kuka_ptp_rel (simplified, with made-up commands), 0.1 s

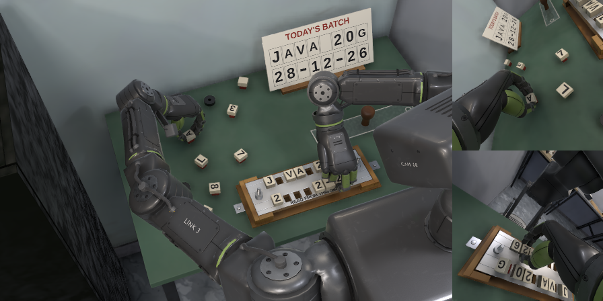R joints 69 18 -86 80 104 -100 -113, 376 -61 47, 0 -1 -100, -100 5 0, 21, tips 15 27 124, 24 62 126, 6 63 125, -10 42 56, -22 42 51. L joints 66 26 -60 36 98 -69 -74, 628 223 38, 1 0 -100, -33 94 -1, 21, tips 15 -29 125, 23 -64 125, 7 -65 125, -10 -40 62, -21 -39 56. Torso joints 433. Base. Camera -216 355 1130, 57 -15 -81, -32 -95 -5

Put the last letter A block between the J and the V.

R: GRIP(23.0)
R: SET_thumb({thumb_x -0.3, thumb_y -3.3, thumb_z 0.1})
R: SET_index({index_x 0.1, index_y 2.7, index_z 0.1})
R: SET_middle({middle_x 0.1, middle_y 2.1, middle_z 0.2})
R: SET_ring({ring_x 0.1, ring_y -1.2, ring_z 0.0})
L: PTP_REL {A1 0.52, A2 0.85, A3 0.06, A4 2.70, A5 0.11, A6 -2.47, A7 -0.41}
L: GRIP(5.7)
L: SET_ring({ring_x 0.0, ring_y 0.0, ring_z -1.4})
